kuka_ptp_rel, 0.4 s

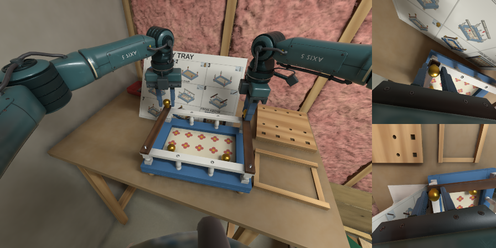R joints 101 23 -103 68 -77 86 -47, 568 -136 150, 0 0 -100, -100 -2 0, 33. L joints 92 20 -86 59 -91 94 46, 594 143 149, 1 -1 -100, 12 -99 1, 33. Torso joints 385. Base. Head 7 41. Camera 113 11 481, 75 10 -66, 13 -99 0

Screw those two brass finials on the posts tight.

R: PTP_REL {A1 -1.33, A2 0.28, A3 2.50, A4 0.15, A5 -2.03, A6 1.30, A7 -35.75}
R: GRIP(20.6)
L: PTP_REL {A1 0.37, A2 -0.32, A3 -0.76, A4 -0.51, A5 0.51, A6 0.01, A7 36.81}
L: GRIP(20.5)
